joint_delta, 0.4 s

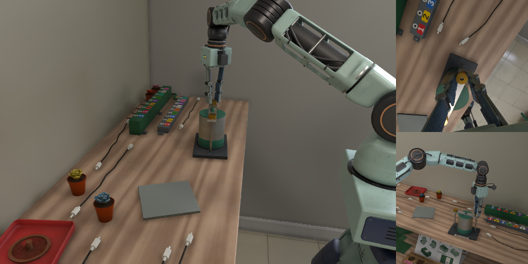R joints 15 60 -57 60 47 81 158, 522 -401 1023, 0 1 -100, -64 -77 -1, 27. Torso joints 394. Base. Camera 267 733 1391, 24 -88 -40, -96 -28 3

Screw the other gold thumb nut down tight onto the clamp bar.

R500505493497507503560491 B500500500
